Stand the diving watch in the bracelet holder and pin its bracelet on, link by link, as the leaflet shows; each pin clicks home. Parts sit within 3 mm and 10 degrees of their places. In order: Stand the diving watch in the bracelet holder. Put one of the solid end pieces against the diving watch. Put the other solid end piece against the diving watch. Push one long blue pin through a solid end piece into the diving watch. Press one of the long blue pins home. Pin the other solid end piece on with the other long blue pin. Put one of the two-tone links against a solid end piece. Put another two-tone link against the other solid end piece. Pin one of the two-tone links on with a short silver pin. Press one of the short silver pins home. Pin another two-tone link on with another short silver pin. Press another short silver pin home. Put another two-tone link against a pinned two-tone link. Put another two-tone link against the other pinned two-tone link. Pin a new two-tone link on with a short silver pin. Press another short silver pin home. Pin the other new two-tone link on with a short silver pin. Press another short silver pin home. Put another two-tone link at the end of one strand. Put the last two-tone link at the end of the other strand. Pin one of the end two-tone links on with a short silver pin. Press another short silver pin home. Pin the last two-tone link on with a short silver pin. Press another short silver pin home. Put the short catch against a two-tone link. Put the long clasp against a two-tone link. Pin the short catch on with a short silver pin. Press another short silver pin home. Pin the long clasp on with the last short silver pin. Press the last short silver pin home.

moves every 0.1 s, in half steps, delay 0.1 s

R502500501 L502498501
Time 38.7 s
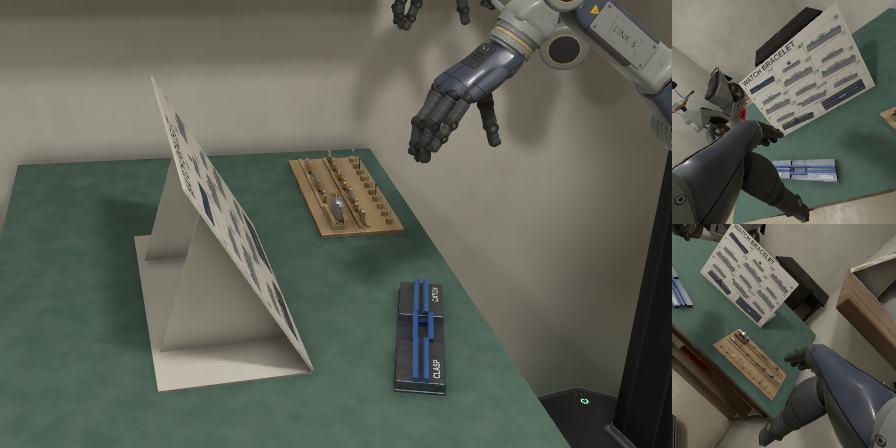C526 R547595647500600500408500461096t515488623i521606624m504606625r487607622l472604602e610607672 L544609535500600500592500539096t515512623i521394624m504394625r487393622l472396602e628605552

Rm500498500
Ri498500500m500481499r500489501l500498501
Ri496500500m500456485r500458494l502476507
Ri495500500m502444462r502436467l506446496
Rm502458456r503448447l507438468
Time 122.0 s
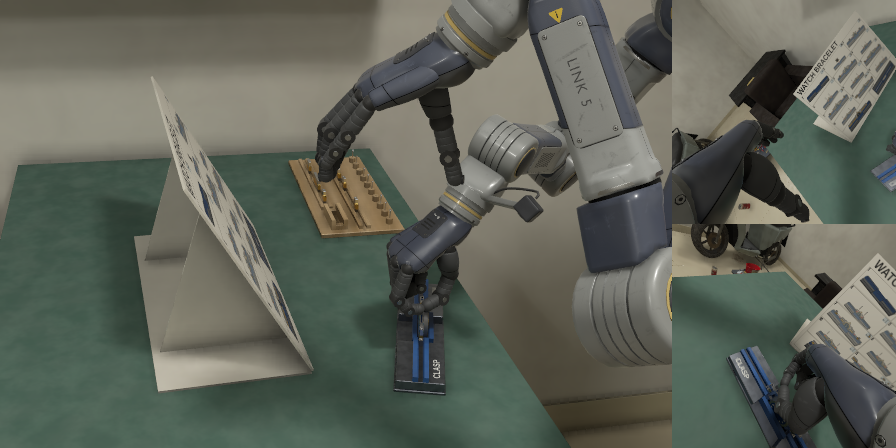C526 R533657504501600497410499457000t518539606i520552608m507544565r490542558l479541553e590632583 L517584453500600500599500484096t515512623i521394624m504394625r487393622l472396602e568596411

R501518502t501504499m500500499l500500499
R503520503t501505499m500500498r500501498
R503522503i500494496
R501510502t500506499i500493496l500501499
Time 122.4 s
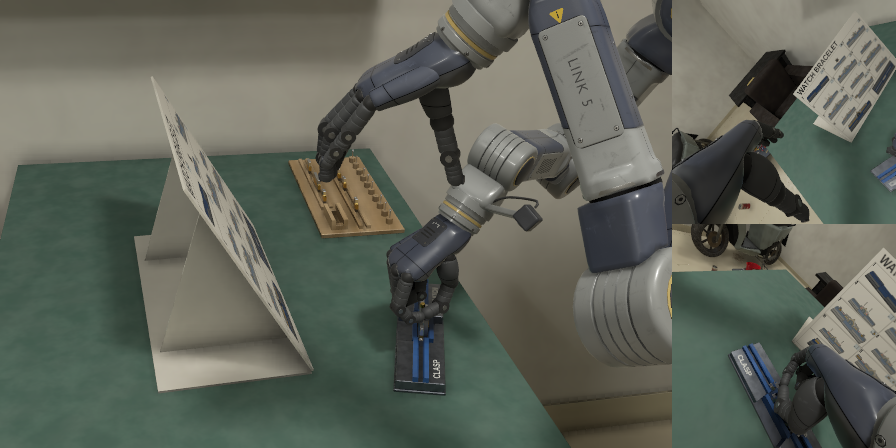C526 R533660504501600497410499457000t518539605i520552607m507545564r490543557l478541552e592633583 L517585453500600500599500484096t515512623i521394624m504394625r487393622l472396602e568596411

R501500502t501505499i501494497
Rt501501500i501498499
R503498503t501499499i501500499l500499501
Rt500497499i500502499
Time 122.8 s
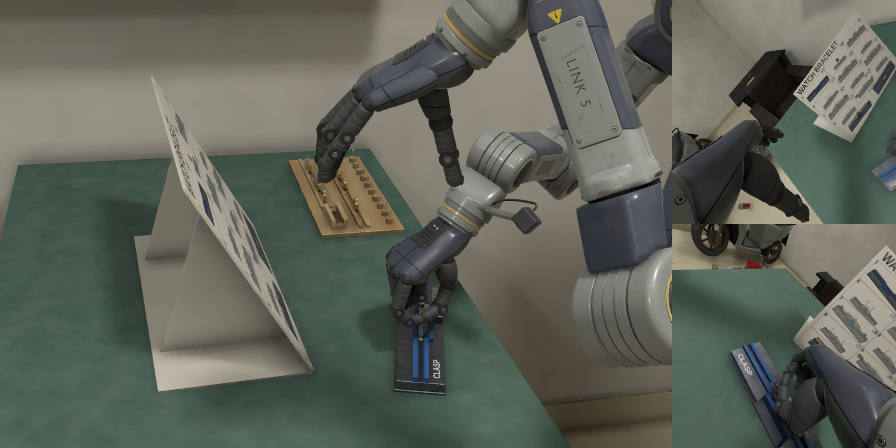C526 R533660504501600497410500457000t518539606i520552608m507544563r490543557l478542551e592633583 L517585453500600500599500484096t515512623i521394624m504394625r487393622l472396602e568596411

Rt500496500i500504500
Rt500495500i500505500
Rt500499500i500504500
Rt500499500i500505500m500499505r500498504l501500502
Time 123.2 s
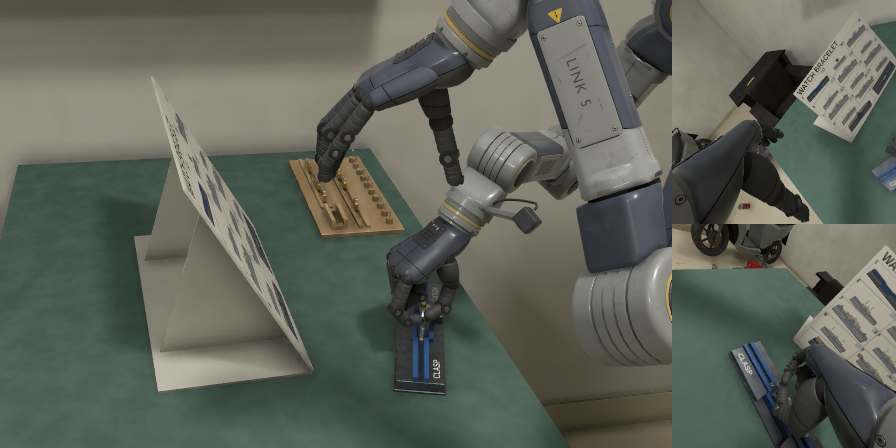C526 R533660504501600497410500457000t518535605i520556607m507544563r490543557l478541552e593633583 L517584453500600500599500484096t515512623i521394624m504394625r487393622l472396602e568596411

Ri499504501m500500506r500499504l500500503
Rt499499501m500500506r500498506l501500504
Ri498501500m499500506r500500504l500500503
Ri499500500r500500502
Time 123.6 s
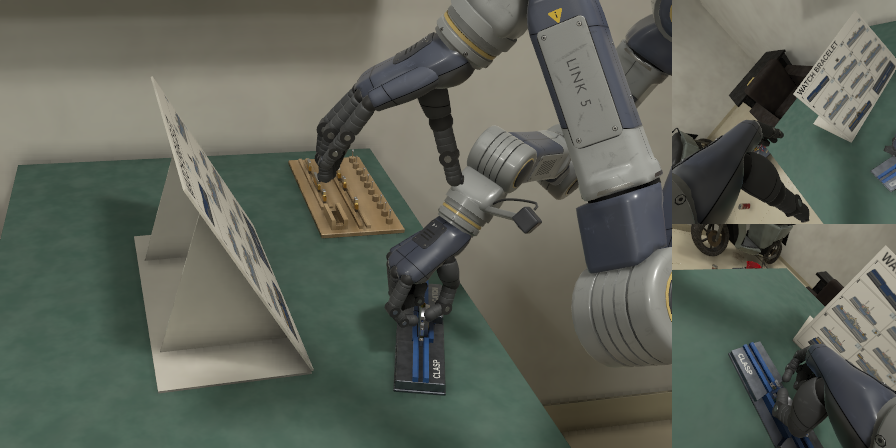C526 R533660504501600497410500457002t518534606i519560608m507544571r490541563l478541556e592633583 L517584453500600500599500484096t515512623i521394624m504394625r487393622l472396602e568596411

Rm500500503r500500502l500500502
R502498501m500500502
R502490501
R501478502r500499501l501499501
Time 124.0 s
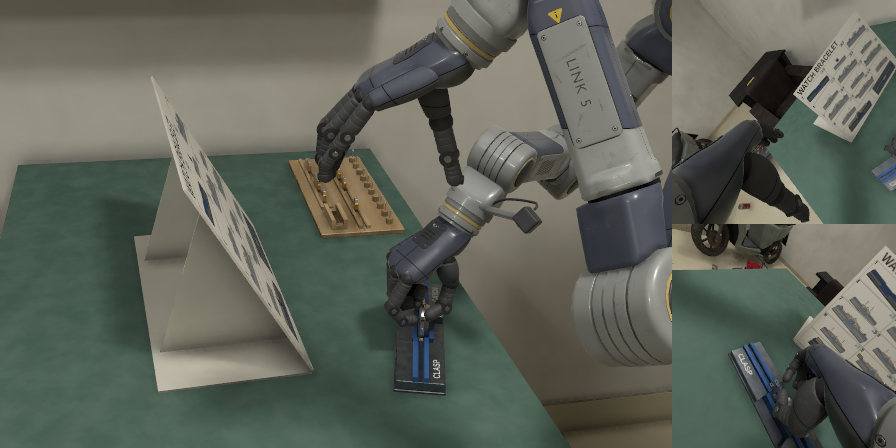C526 R533660504501600497410500457003t517534606i518560608m506544574r490541564l478541558e592633583 L517584453500600500599500484096t515512623i521394624m504394625r487393622l472396602e568596411

R502462501r500499501e476486504
R502452501
R502458501r500500501l500499501
R502470501
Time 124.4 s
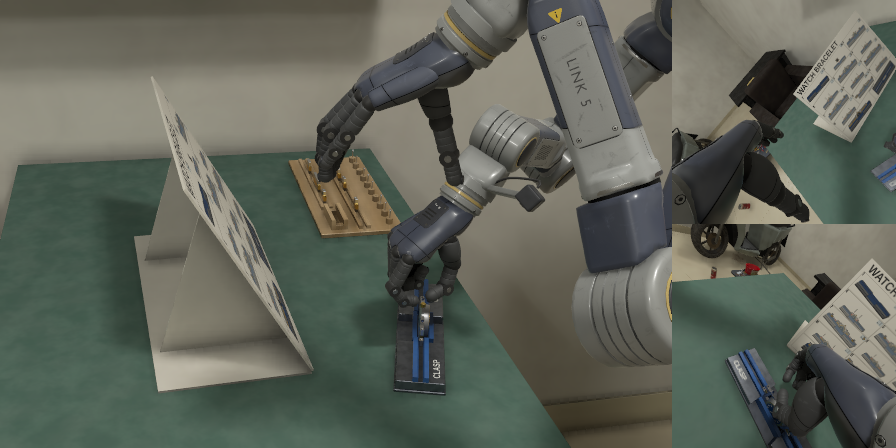C526 R533651504501600497410499457003t517534606i518560608m506543574r490540565l479540559e588631583 L517584453500600500599500484096t515512623i521394624m504394625r487393622l472396602e568596411

hold
hold
R503498503
hold
hold
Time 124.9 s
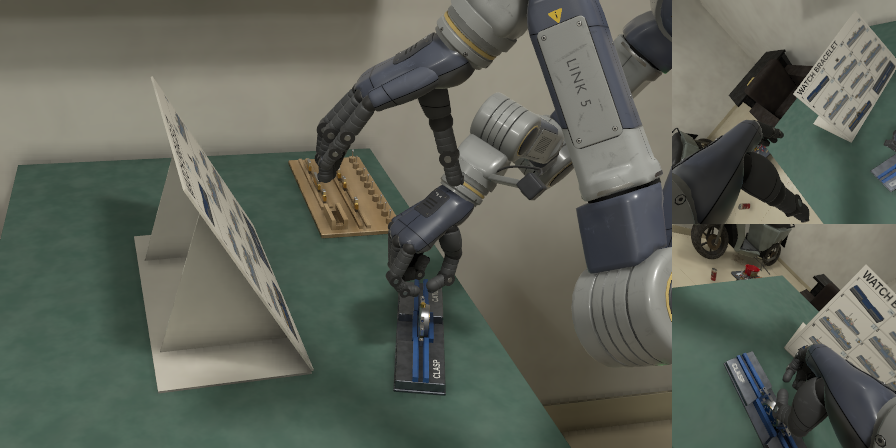C526 R533649504501600497410499457003t517534606i518560608m506543574r490540566l478539560e586630583 L517585453500600500599500484096t515512623i521394624m504394625r487393622l472396602e568596411

R502500501t501496505i499504506
Rt500484514i497518515
Rt501471518i497535517
Rt497461511i498536509
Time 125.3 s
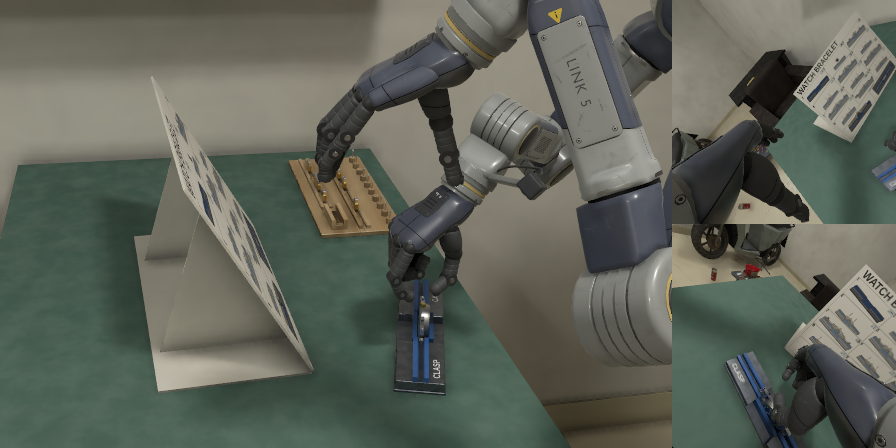C526 R533649504501600497410500457027t518519620i515579624m506544574r490540566l478539560e586630583 L517585453500600500599500484096t515512623i521394624m504394625r487393622l472396602e568596411

Rt499469503i500526499
Rt498482498
Rt499493499
Ri500502500
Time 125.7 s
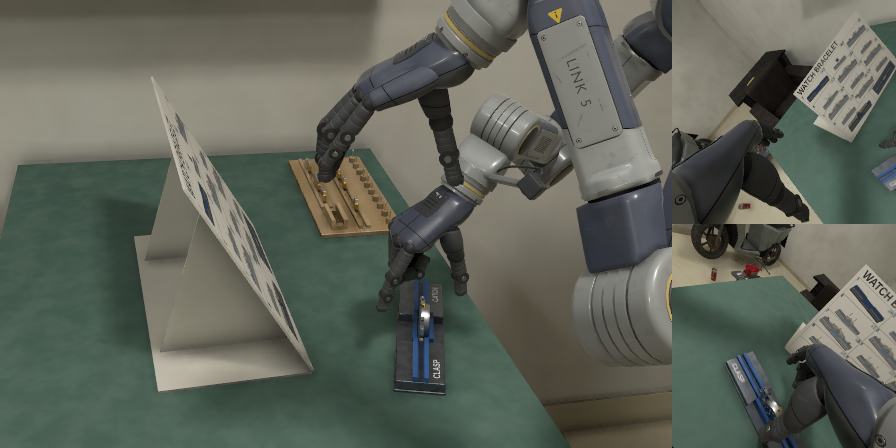C526 R533649504501600497410500457069t516489623i515605624m506544574r490540566l478539560e586630583 L517584453500600500599500484096t515512623i521394624m504394625r487393622l472396602e568596411

hold
hold
hold
R501498513t500504501i500496501
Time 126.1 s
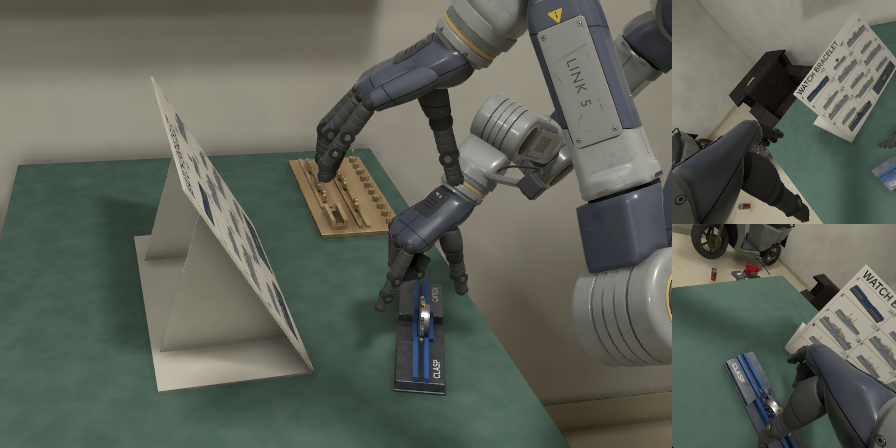C526 R533649504501600497410500457071t515488623i515606624m506544574r490540566l478539560e586630583 L517584453500600500599500484096t515512623i521394624m504394625r487393622l472396602e568596411

R497498528t500511501i500488502
R493500550501502502500t500512501i500488501
R489500572503504503500t500513500i500486500
R486500591504504501500t500512500i500488500e538510537
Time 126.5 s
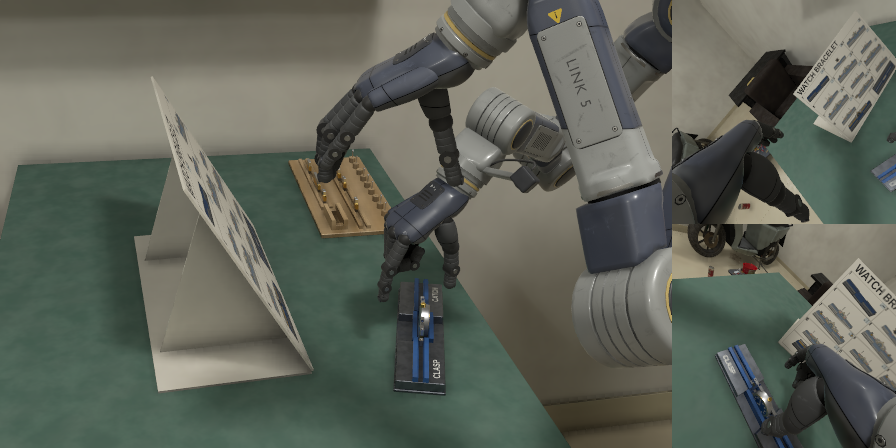C526 R532649512500600498409499458054t515499624i515594625m506544574r490540566l478539560e589631586 L517585453500600500599500484096t515512623i521394624m504394625r487393622l472396602e568596411

R481500603504504501500t500513500i500487500e541508540
R479500608504506501500t500514500i500487500e545508535
R481498609504506501500t500512500i500488500e542506530
R482500607506504502500t500510500i500488500e536504526
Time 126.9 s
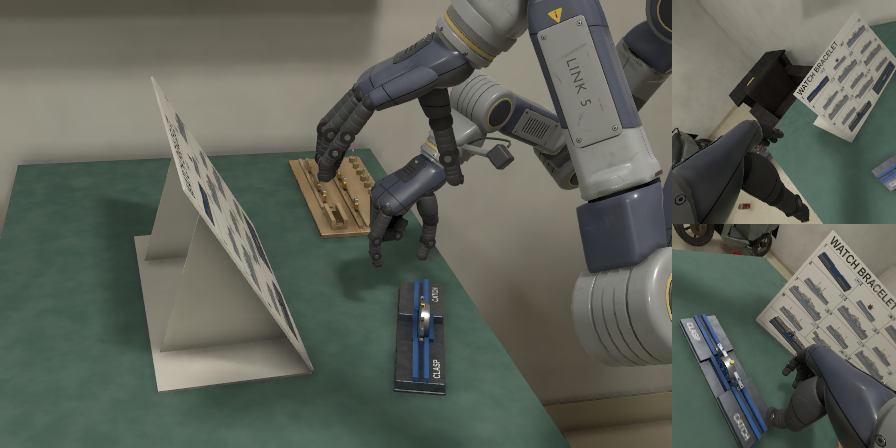C526 R527649537499600500407499462028t515517624i515576625m506544574r490540566l478539560e602634595 L517584453500600500599500484096t515512623i521394624m504394625r487393622l472396602e568596411

R482500607506504502500t500508500i500488500e533500525
R481498609504504501500t500509500i500490500e526498526
R481498609504504501500t500510500i500495500e522496527
R481500609506506502500t500501499i500497499e516492525
